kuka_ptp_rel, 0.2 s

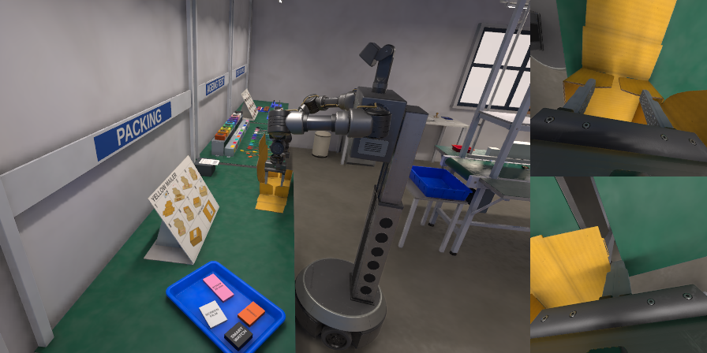R joints 76 41 -115 85 -55 -8 -49, 501 -352 12, 1 0 -100, 6 -100 0, 0. L joints 84 4 -114 90 -65 -6 88, 475 49 86, 1 -1 -100, 100 4 1, 74. Torso joints 832. Base. Camera 254 1450 774, 17 -89 -42, -97 -23 8

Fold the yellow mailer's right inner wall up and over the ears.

R: PTP_REL {A1 0.36, A2 0.23, A3 0.48, A4 0.28, A5 -0.28, A6 1.09, A7 -0.07}
R: GRIP(0.4)
L: GRIP(75.7)
